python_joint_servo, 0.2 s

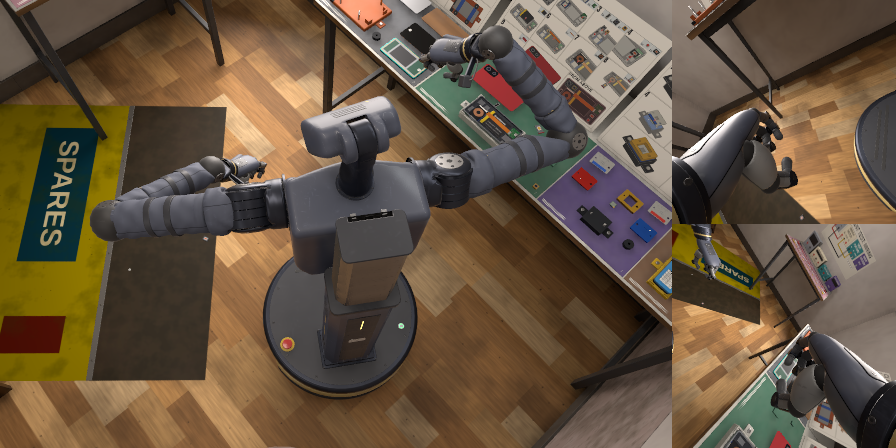R joints 62 78 -20 128 103 -89 -2, 386 -288 997, 13 -11 -99, 64 77 0, 13, tips 18 27 106, 17 67 108, 7 43 74, -10 40 66, -22 39 59. L joints 30 78 -70 127 56 -29 11, 340 222 627, -10 -10 -99, -71 71 0, 17, tips 17 -24 106, 17 -70 108, 6 -43 74, -10 -40 66, -21 -39 60. Torso joints 524. Base. Camera -480 170 2164, 39 -10 -92, -17 -99 4
right.servo_j([1.077, 1.357, -0.357, 2.235, 1.805, -1.554, -0.040])
right.gripper.move(0.013)
right.move_thumb(0.018, 0.027, 0.106)
right.move_index(0.017, 0.067, 0.108)
right.move_middle(0.007, 0.043, 0.074)
right.move_ring(-0.010, 0.040, 0.066)
right.move_little(-0.022, 0.039, 0.059)
left.servo_j([0.516, 1.359, -1.226, 2.219, 0.975, -0.506, 0.198])
left.gripper.move(0.017)
left.move_thumb(0.017, -0.024, 0.106)
left.move_index(0.017, -0.070, 0.108)
left.move_middle(0.006, -0.043, 0.074)
left.move_ring(-0.010, -0.040, 0.066)
left.move_little(-0.021, -0.039, 0.060)
torso.move(0.524)
base.move(0.000, 0.000, 0.000)

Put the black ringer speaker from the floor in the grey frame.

right.servo_j([1.077, 1.359, -0.356, 2.237, 1.806, -1.553, -0.040])
right.move_thumb(0.017, 0.027, 0.107)
right.move_little(-0.021, 0.040, 0.059)
left.servo_j([0.513, 1.361, -1.226, 2.222, 0.969, -0.504, 0.202])
left.move_ring(-0.010, -0.040, 0.067)
left.move_little(-0.021, -0.039, 0.059)
base.move(0.000, 0.000, 0.131)
